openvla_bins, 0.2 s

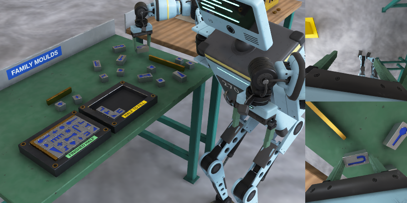R -60 -311 2077, 0 82 57, -92 23 -32, 72. L 296 94 1123, 0 82 57, -60 -46 66, 110. Base. Camera 997, 0 -82 -57

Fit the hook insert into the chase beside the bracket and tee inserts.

122 124 96 127 139 138 143 128 128 128 128 128 128 255 128 128 128
